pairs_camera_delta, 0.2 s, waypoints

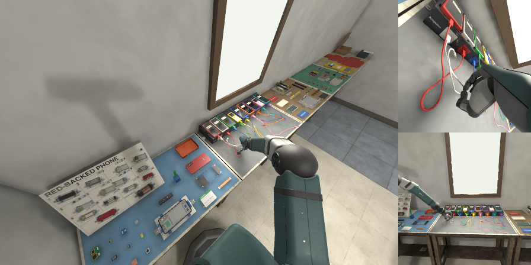R 316 99 944, 26 57 78, -17 -77 62, 0, tips 18 38 103, 19 56 105, 6 43 73. Base. Head 52 50. Camera 825, 0 -64 -77

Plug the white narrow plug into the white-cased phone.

position x=+0 y=+13 z=+13 rotation rx=-0.1 ry=+0.2 rz=-0.2 grip=+6 thumb thumb_x=+0 thumb_y=-7 thumb_z=+3 index index_x=-1 index_y=+7 index_z=+3 middle middle_x=+0 middle_y=+0 middle_z=+2 | base forward=+0 left=+0 turn_left=+0.0 | head pan=-0.2 tilt=+0.0
